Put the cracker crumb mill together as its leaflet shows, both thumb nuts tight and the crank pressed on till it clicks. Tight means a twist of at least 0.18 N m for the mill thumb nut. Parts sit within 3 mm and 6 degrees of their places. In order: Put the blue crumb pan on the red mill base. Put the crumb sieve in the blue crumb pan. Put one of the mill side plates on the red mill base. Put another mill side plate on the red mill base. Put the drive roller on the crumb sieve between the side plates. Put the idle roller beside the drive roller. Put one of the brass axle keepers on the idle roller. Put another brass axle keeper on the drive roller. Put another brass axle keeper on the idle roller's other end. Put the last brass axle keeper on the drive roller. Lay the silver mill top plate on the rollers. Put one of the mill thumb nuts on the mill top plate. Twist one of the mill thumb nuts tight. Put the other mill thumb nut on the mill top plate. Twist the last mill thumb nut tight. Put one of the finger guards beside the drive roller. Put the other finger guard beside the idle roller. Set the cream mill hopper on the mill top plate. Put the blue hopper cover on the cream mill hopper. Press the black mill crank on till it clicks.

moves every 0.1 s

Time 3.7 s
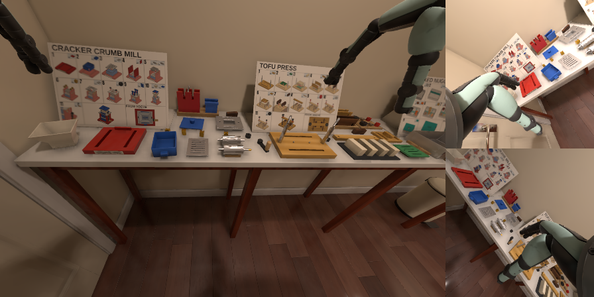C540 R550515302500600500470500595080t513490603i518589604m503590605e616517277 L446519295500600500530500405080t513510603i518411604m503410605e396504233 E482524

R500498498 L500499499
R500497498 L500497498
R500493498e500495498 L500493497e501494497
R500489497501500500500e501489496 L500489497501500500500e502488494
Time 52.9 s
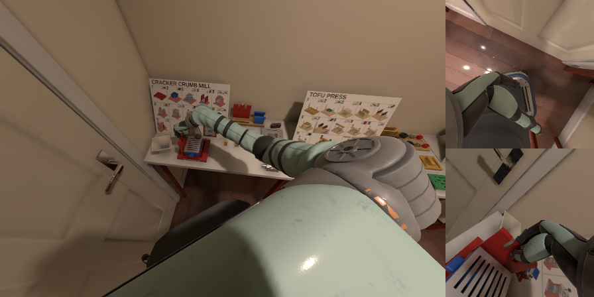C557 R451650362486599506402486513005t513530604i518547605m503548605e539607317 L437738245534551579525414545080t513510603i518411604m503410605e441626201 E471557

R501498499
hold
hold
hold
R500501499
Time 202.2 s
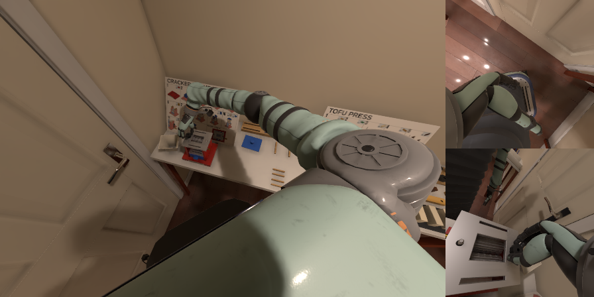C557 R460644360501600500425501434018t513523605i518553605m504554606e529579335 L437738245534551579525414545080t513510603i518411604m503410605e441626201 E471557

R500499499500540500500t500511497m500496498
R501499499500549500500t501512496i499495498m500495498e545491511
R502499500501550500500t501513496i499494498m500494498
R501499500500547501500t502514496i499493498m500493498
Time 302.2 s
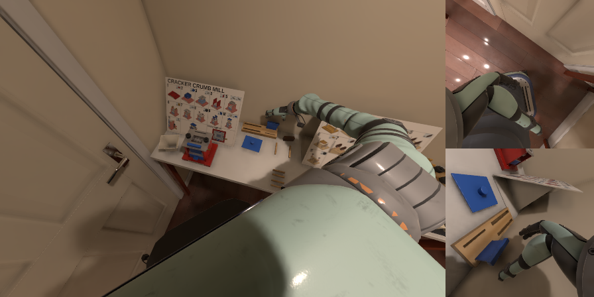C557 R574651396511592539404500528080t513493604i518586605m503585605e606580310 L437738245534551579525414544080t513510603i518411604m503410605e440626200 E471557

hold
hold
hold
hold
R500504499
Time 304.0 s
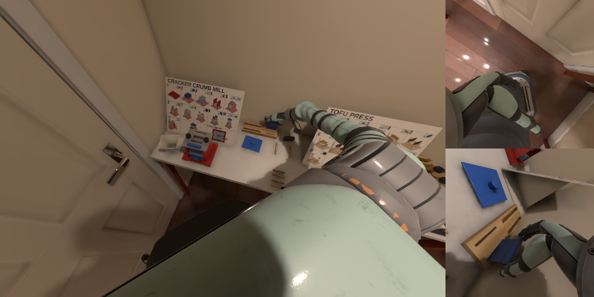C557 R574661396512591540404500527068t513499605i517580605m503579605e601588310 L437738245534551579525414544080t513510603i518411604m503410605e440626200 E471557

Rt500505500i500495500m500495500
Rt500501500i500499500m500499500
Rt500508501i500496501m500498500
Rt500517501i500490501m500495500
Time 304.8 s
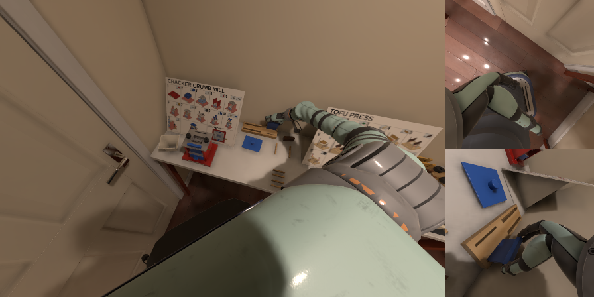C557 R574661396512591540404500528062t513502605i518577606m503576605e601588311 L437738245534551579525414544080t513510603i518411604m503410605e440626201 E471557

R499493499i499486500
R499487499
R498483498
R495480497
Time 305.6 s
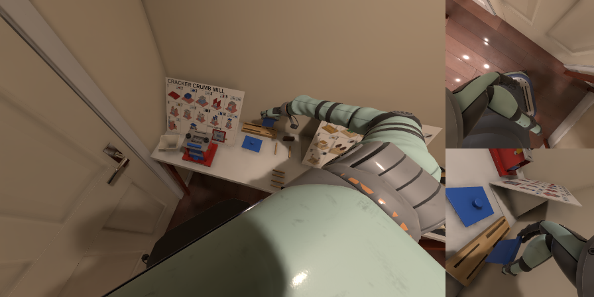C557 R562647391512591540404501528060t512502605i518577606m503573605e608574311 L437738245534551579525414544080t513510603i518411604m503410605e440626201 E471557

R456479481
R455479481
R454480481499499501500
R453482481
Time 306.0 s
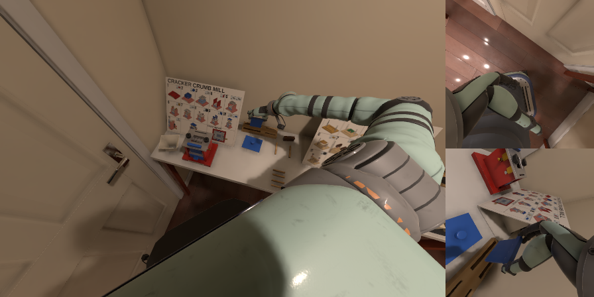C557 R543639383512591540404501527059t513503605i518578606m502573605e608567315 L437738245534551579525414544080t513510603i518411604m503410605e440626200 E471557

R453482483
R453482484
R453483484
R451484485500499500500e479523510
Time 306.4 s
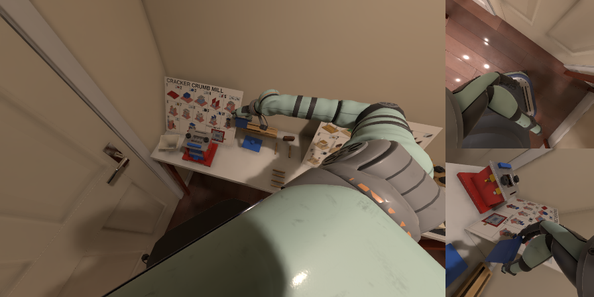C557 R522632376512591539404501527059t513503605i518578606m502572605e603574318 L437738245534551579525414544080t513510603i518411604m503410605e440626200 E471557

R451485486e474524512
R451486487e470520515
R450488488501500500500
R450489489
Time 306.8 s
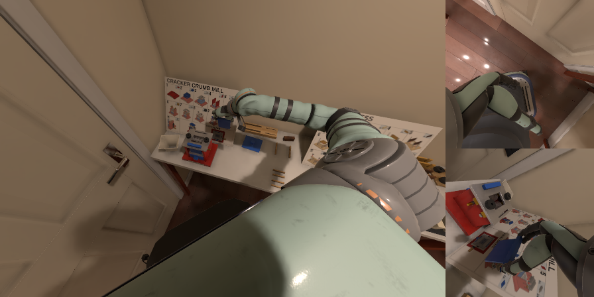C557 R500627370512591540404501527059t513503605i518578606m502572605e589584324 L437738245534551579525414545080t513510603i518411604m503410605e440626201 E471557

R450490490m502499500
R451493492500500501500
R455497493
R461501494
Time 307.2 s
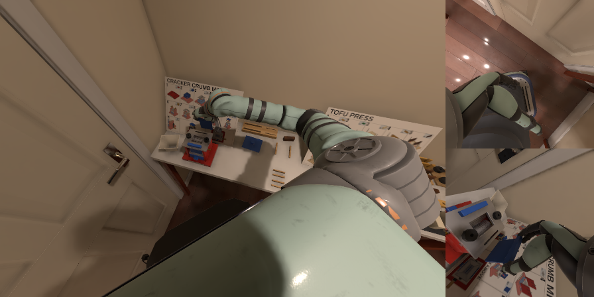C557 R480625367511591540404500527059t513503605i518578606m503573605e571590330 L437738245534551579525414545080t513510603i518411604m503410605e441626201 E471557

R474504496
R486506497
hold
hold
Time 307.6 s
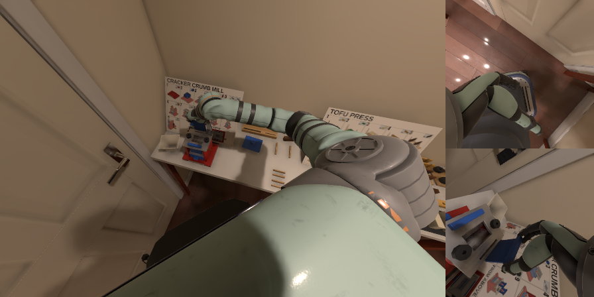C557 R474628366511591540404500527059t513503605i518578606m503573605e563592330 L437738245534551579525414544080t513510603i518411604m503410605e441626201 E471557

R501499499
hold
hold
hold
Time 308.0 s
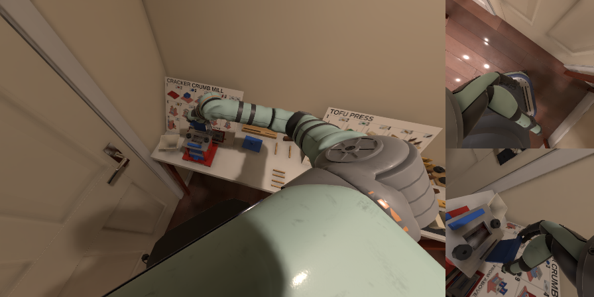C557 R474628367511591540404500527059t513503605i518578606m503573605e563593330 L437738245534551579525414544080t513510603i518411604m503410605e441626201 E471557

R501498499
R502497499500501500500
hold
hold
hold
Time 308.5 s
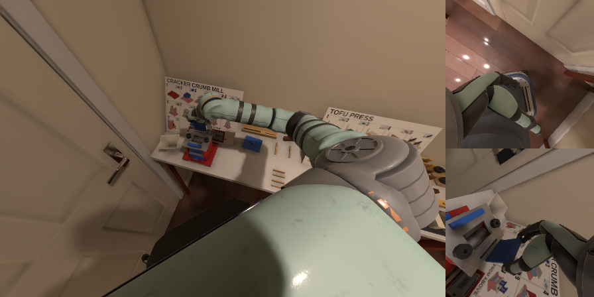C557 R475628366511591540404500527059t513503605i518578606m503573605e564593330 L437738245534551579525414544080t513510603i518411604m503410605e441626201 E471557

R500500500498500500500
R500501501496501501500
R500501501494502502500
R500501501493502502500t503519499i497483499m501498500
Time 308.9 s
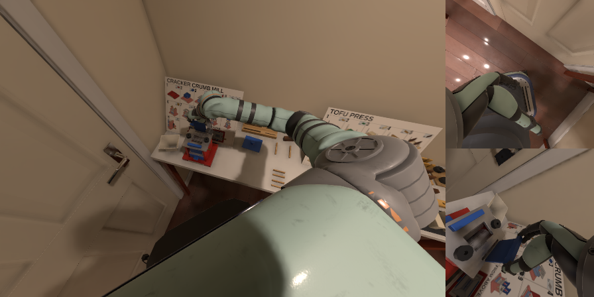C557 R474629367511593534404500529059t513503605i518578606m503573605e563592330 L437738245534551579525414544080t513510603i518411604m503410605e441626201 E471557

R500501501495501501500
R500500499
R500500499
R500501499
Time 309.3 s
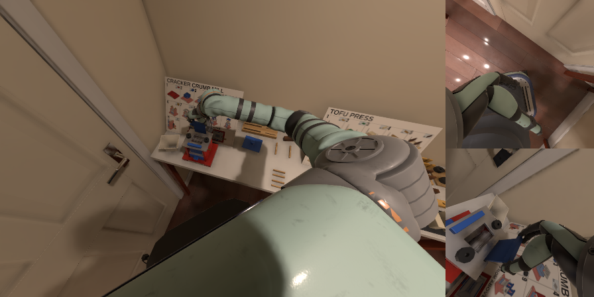C557 R474630367510595530405501530059t514503605i517578605m503572605e563592330 L437738245534551579525414544080t513510603i518411604m503410605e441626201 E471557

hold
R501500499
hold
Rt500519499
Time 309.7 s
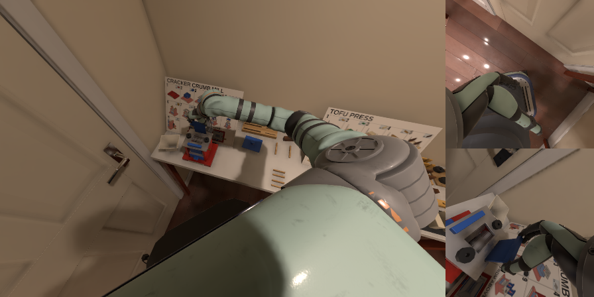C557 R474630367510595530404501530059t514503605i517578605m503572605e563592330 L437738245534551579525414544080t513510603i518411604m503410605e441626201 E471557

hold
hold
R501498499
R501496499
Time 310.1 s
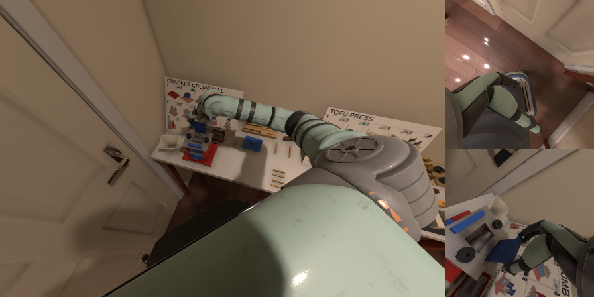C557 R475630367510595530405501530059t513503605i517578605m503572605e563592330 L437738245534551579525414544080t513510603i518411604m503410605e441626201 E471557

R500495499
R500494499
hold
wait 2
R500499499
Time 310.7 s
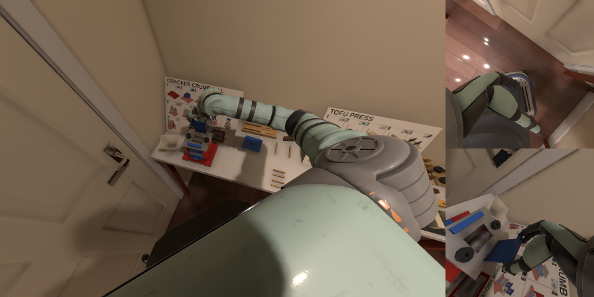C557 R474629367510595530405501530059t513503605i517578605m503572605e563592331 L437738245534551579525414544080t513510603i518411604m503410605e441626201 E471557

R500500499501499500500
R500501498
R500501498
R500501499
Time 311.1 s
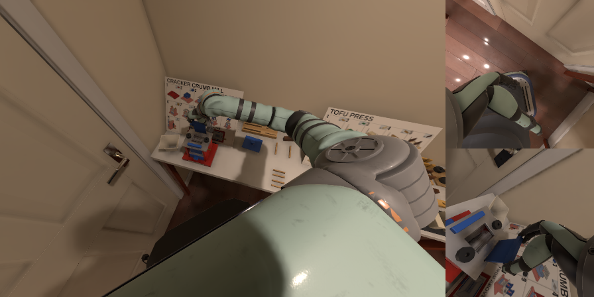C557 R474630367510595531404501529059t513503605i517578605m503572605e563592330 L437738245534551579525414544080t513510603i518411604m503410605e441626201 E471557

hold
R501500499
hold
R500498499
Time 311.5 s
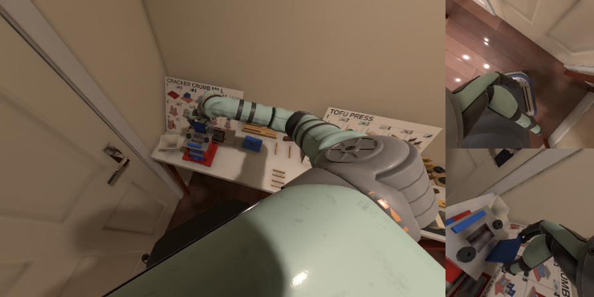C557 R474630367510595531404501529059t513503605i517578605m503572605e563592330 L437738245534551579525414544080t513510603i518411604m503410605e441626201 E471557

R500498499
R500499499
R500503499
R500507499
R501510499
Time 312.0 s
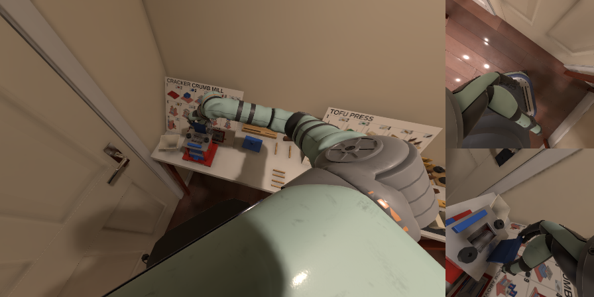C557 R474632367510595531404501529059t513503605i517578605m503572605e563593330 L437738245534551579525414544080t513510603i518411604m503410605e441626201 E471557

R501512499
R500513499
R500513499
R500513499
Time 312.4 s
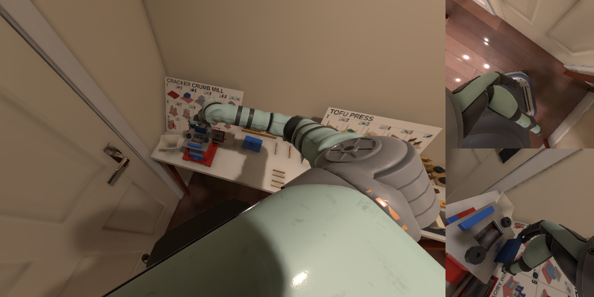C557 R474639367510595531404501529059t513503605i517578605m503572605e563596328 L437738245534551579525414544080t513510603i518411604m503410605e441626201 E471557

R501513499
R501510499
R500506499t501514500i499487501
R500503499t500505500i499496500m501500500
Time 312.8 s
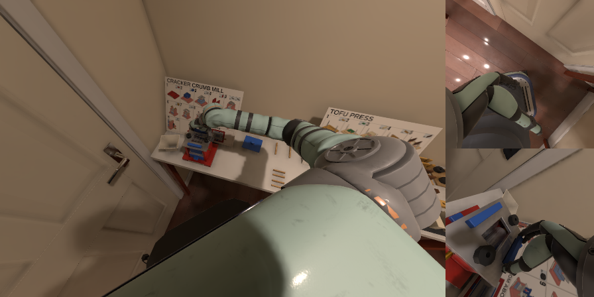C557 R474644367510595531404501529059t513503605i517578605m503572605e562598326 L437738245534551579525414544080t513510603i518411604m503410605e441626201 E471557

Rt500499500i500501500m500501500
Rt500499500m500501500
Rt500498500i500501500m500502500
Rt500498500i500502500m500503500
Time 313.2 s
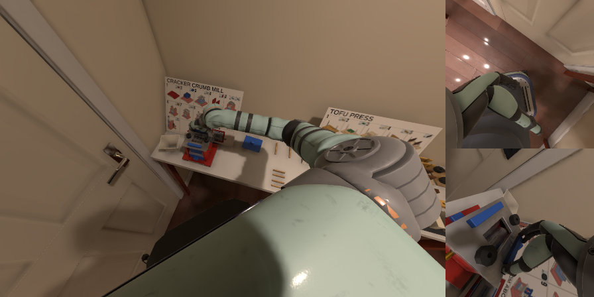C557 R474644367510595531404501529063t513501605i518580605m503574605e562598326 L437738245534551579525414544080t513510603i518411604m503410605e441626201 E471557

Rt500494500i500505500m500508500
Rm500510500
Rt500497500i500501500m501507500
Rt500499500
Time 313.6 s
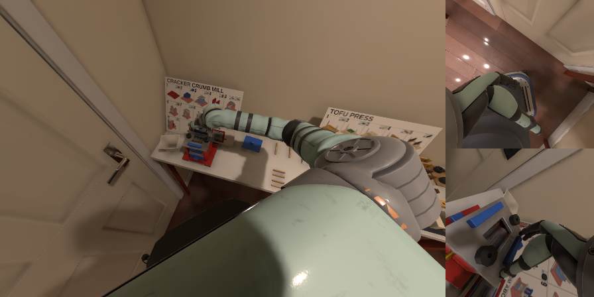C557 R474644367510595531404501529076t512495605i518585605m503583605e562598326 L437738245534551579525414544080t513510603i518411604m503410605e441626201 E471557

hold
hold
R500494498
R500489496t500497499i500503500m500503500
R499484495t500492497i500508498m500509499
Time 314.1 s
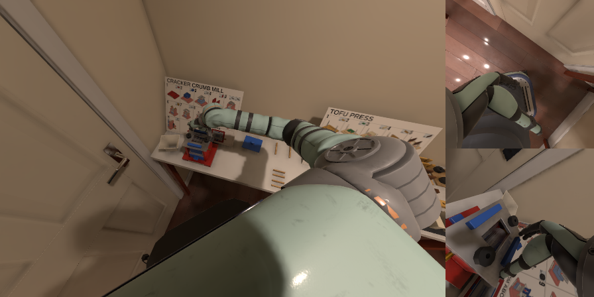C557 R474642366510595531404501529077t512495605i518584605m503584605e563597327 L437738245534551579525414544080t513510603i518411604m503410605e441626201 E471557

R498482496500502500500t500487495i500513495m500514496
R496481498499506500500t500489495i500510495
R493481499498511501500
R491481500497514502500
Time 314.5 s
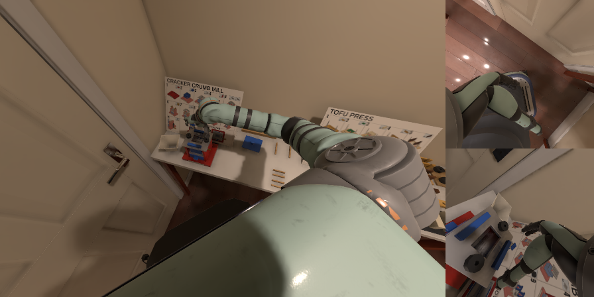C557 R472635365512595528407500538080t512483600i518596600m503597601e560596328 L437738245534551579525414544080t513510603i518411604m503410605e441626201 E471557

R490481501497515502500
R490479501497516502500t502499500
R490477501496516502500t500499500
R490475500496516502500
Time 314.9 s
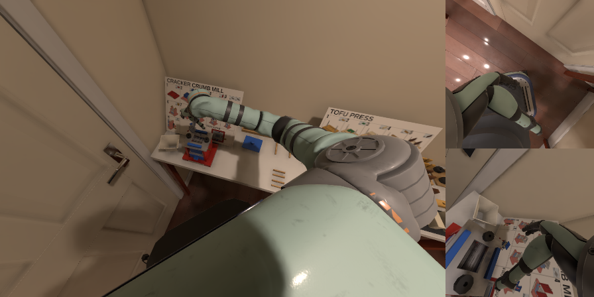C557 R468626366514597519419500559080t513481599i518597600m503598601e552596329 L437738245534551579525414544080t513510603i518411604m503410605e441626201 E471557

R490474500497515503500
R491476501498514503500
R492479501498513503500
R495485500498509502500
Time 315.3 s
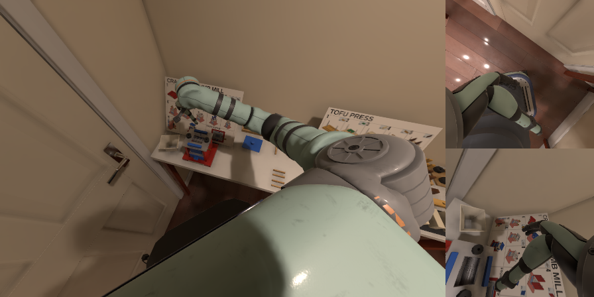C557 R464616366513598512434500575080t512481599i518597600m503598601e543594330 L437738245534551579525414544080t513510603i518411604m503410605e441626201 E471557

R498491500499506501500
R500495499
R500497499
hold
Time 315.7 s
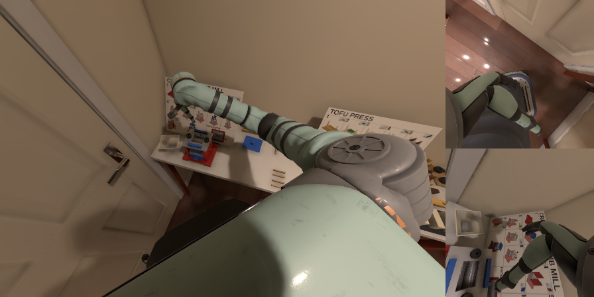C557 R463614366513599510438500579080t512481599i518597600m503598601e541594330 L437738245534551579525414544080t513510603i518411604m503410605e441626201 E471557

hold
B501501500
B504509501
B511522502
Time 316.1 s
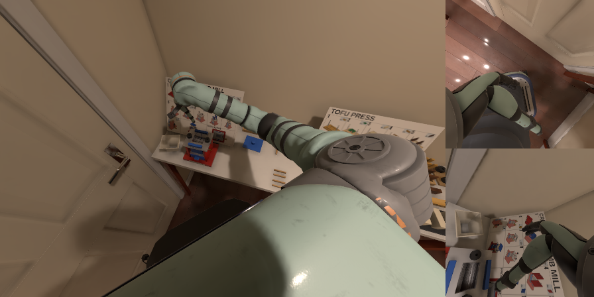C557 R462614366512599510438500579080t512481599i518597600m503598601e539594329 L435738245533551579526414545080t513510603i518411604m503410605e439626201 E471557

B516533503
B518536504
B515531503
B509518502
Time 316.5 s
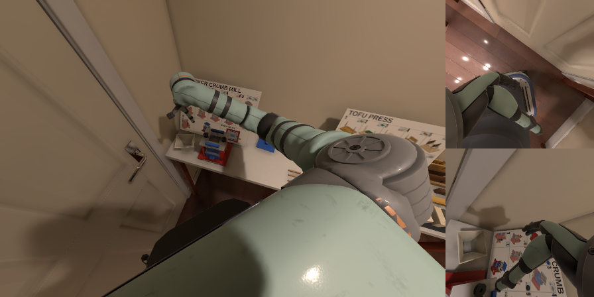C557 R464614366514599510438501579080t512481599i518597600m503598601e546594330 L440739245534550579524414544080t513510603i518411604m503410605e446626201 E471557

hold
hold
hold
hold
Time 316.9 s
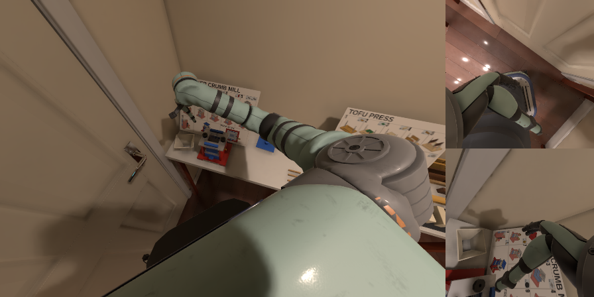C557 R463614366512599510438500579080t512481599i518597600m503598601e539594329 L436738245533551579526414544080t513510603i518411604m503410605e438626200 E471557

hold
hold
hold
hold
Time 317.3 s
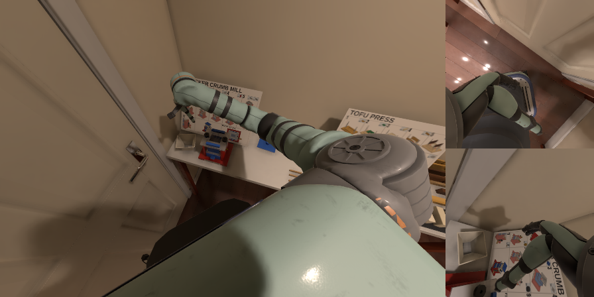C557 R463614366513599510438500579080t512481599i518597600m503598601e543594330 L438739245534551579525414544080t513510603i518411604m503410605e442626201 E471557

hold
hold
R501499500500502500500
R497502499500504501500
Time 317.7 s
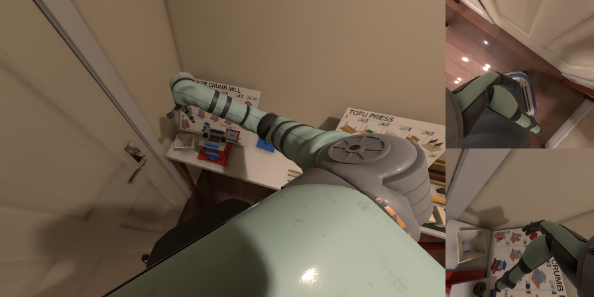C557 R462614366513599510440500580080t512481599i518597600m503598601e539594329 L437738245534551579525414544080t513510603i518411604m503410605e440626201 E471557

R495512499499507502500
R495523499498511502500
R495532499499514503500
R494537498499515504500
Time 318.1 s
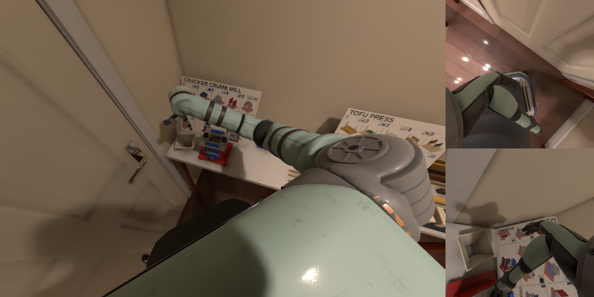C557 R460626366510599505455500589080t512481599i518597600m503598601e538598326 L437738245534551579525414544080t513510603i518411604m503410605e441626201 E471557

R493537498499516504500
R492536498499516505500
R490534498499516505500
R490531499499516505500e484504490
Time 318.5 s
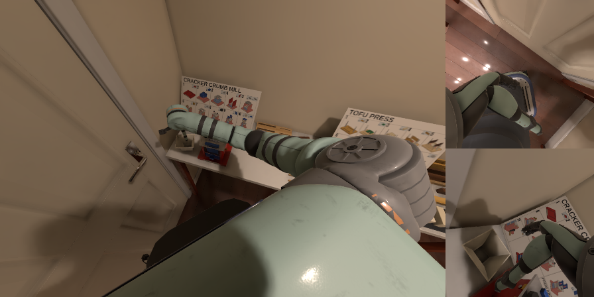C557 R456641366505600501476500597080t512481599i518597600m503598601e531603320 L437738245534551579525414545080t513510603i518411604m503410605e441626201 E471557

R491528499500514504500e485502492
R493524498501512503500e485501492
R496518499501508503500
R499511499500504502500
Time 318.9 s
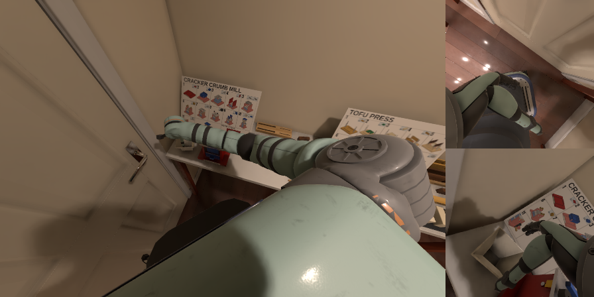C557 R453653365500600500494500600080t512481599i518597600m503598601e525603316 L437738245534551579525414544080t513510603i518411604m503410605e441626201 E471557

R501505499
hold
hold
hold
R499503500
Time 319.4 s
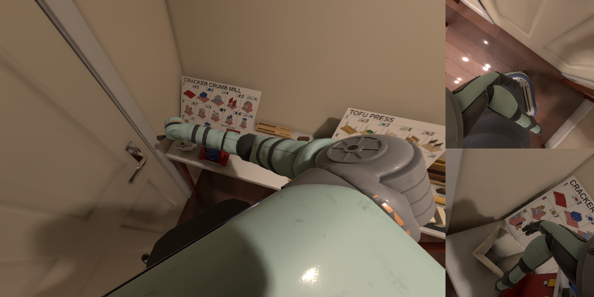C557 R453654365500600500495500600080t512481599i518597600m503598601e525603316 L437738245534551579525414544080t513510603i518411604m503410605e441626201 E471557

R497508500
R498513500
R500516500
R500514499
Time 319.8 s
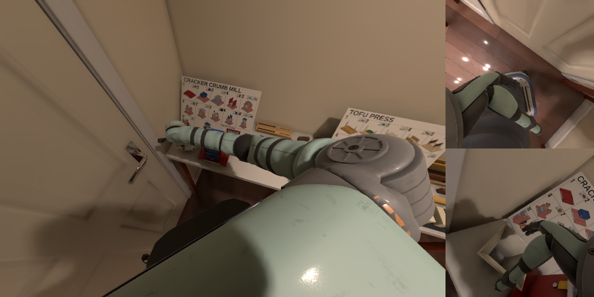C557 R452660366500600500495500600080t512481599i518597600m503598601e522603315 L437738245534551579525414544080t513510603i518411604m503410605e441626201 E471557

R501510499
R501505499
R501500499
hold
Rt500506503i500497502m500496502
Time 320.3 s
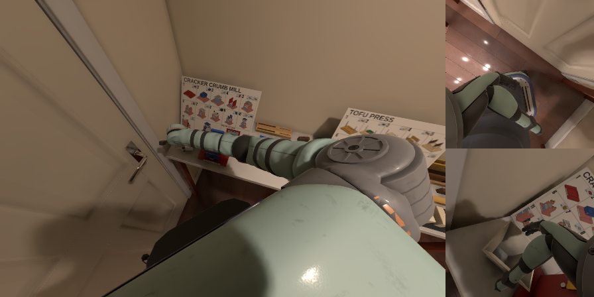C557 R452664365500600500495500600080t512481599i518597600m503598601e521603314 L437738245534551579525414544080t513510603i518411604m503410605e441626201 E471557

Rt500509504i500495503m500494503
Ri500494503m500494503
Rt500507503i500494503m500495503
Rt500505502i500494503m500495502
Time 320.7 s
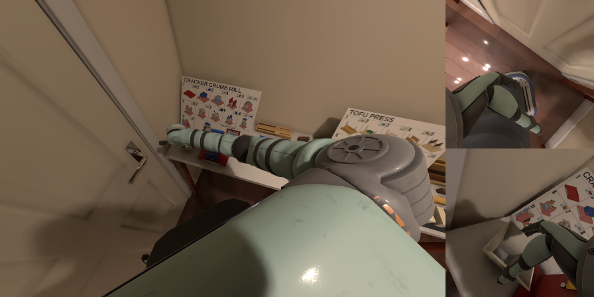C557 R452664365500600500495500600080t512489603i518592603m503592604e521603314 L437738245534551579525414544080t513510603i518411604m503410605e441626201 E471557

Rt500499500i500498501m500495501
R501499500i500500499m500495500
Rm500495500
Rm500495500
Rm500495500
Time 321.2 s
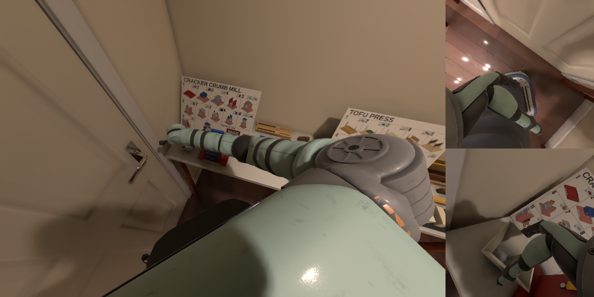C557 R452663366499600500495500600080t512487602i518590604m503584605e521603314 L437738245534551579525414544080t513510603i518411604m503410605e441626201 E471557

Rt501505502i500497501m500499500
Rt500514504i500492503m500498501
Rt500522505i500487504m500495501
Rt500525504i500486503m500493500
R501500500500500499500m500492500
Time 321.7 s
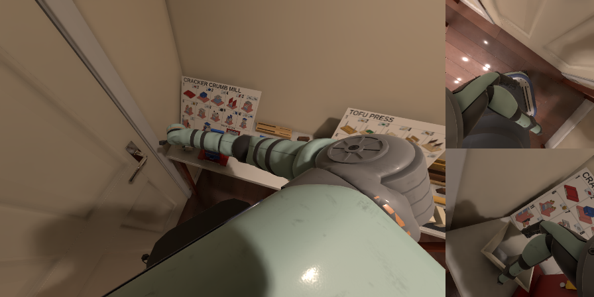C557 R452663366499600500495500600080t512489603i518588605m503583606e521603315 L437738245534551579525414544080t513510603i518411604m503410605e441626201 E471557

Rt501523504
hold
hold
R501494500
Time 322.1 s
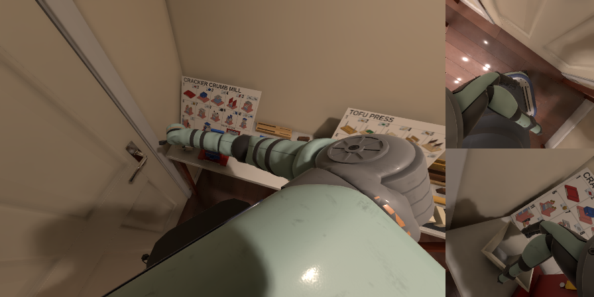C557 R452663366500600500495500600080t512489603i518587605m503583606e521602315 L437738245534551579525414544080t513510603i518411604m503410605e441626201 E471557

R501488500
R501477499
R503466499500501500500
R505458497500502500500e509500504
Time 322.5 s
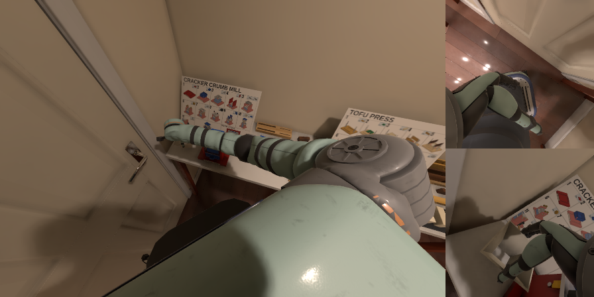C557 R452654365500600500495500600080t513490603i518587605m503583606e523603315 L437738245534551579525414544080t513510603i518411604m503410605e441626200 E471557

R508453496500503500500e508500504
R512452495500504500500
R516454494500505500500
R523457493500508499500e508503501
